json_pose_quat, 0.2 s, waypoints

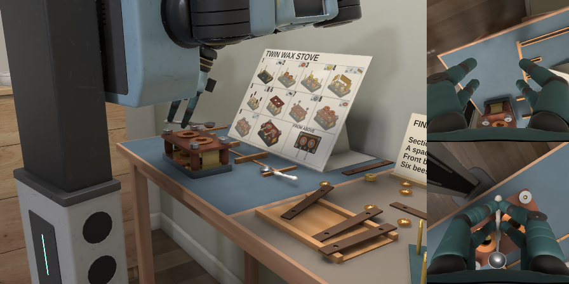R 235 87 941, -30 27 -91, 70 72 -2, 0, tips 18 -5 130, 19 8 131, -19 10 132, -19 -10 132. L 404 317 951, 0 0 -100, 84 -54 0, 59, tips 18 38 131, 19 -38 131, -19 -38 131, -19 38 131. Base. Camera -441 -746 1179, 66 70 -27, 72 -70 -3
{"right": {"position": [0.235, 0.087, 0.941], "rotation": [0.195, -0.370, -0.906, -0.069], "gripper": 0.000, "thumb": [0.018, -0.005, 0.130], "index": [0.019, 0.008, 0.131], "middle": [-0.019, 0.010, 0.132], "ring": [-0.019, -0.010, 0.132]}, "left": {"position": [0.404, 0.317, 0.951], "rotation": [0.001, -0.878, -0.479, 0.000], "gripper": 0.059, "thumb": [0.018, 0.038, 0.131], "index": [0.019, -0.038, 0.131], "middle": [-0.019, -0.038, 0.131], "ring": [-0.019, 0.038, 0.131]}, "base": [0.000, 0.000, 0.000]}

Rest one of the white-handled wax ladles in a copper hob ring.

{"right": {"position": [0.212, 0.105, 0.940], "rotation": [0.208, -0.199, -0.957, -0.034], "thumb": [0.018, -0.003, 0.129], "index": [0.019, 0.004, 0.128], "middle": [-0.019, 0.002, 0.129], "ring": [-0.019, -0.003, 0.129]}, "left": {"thumb": [0.019, 0.038, 0.131]}}
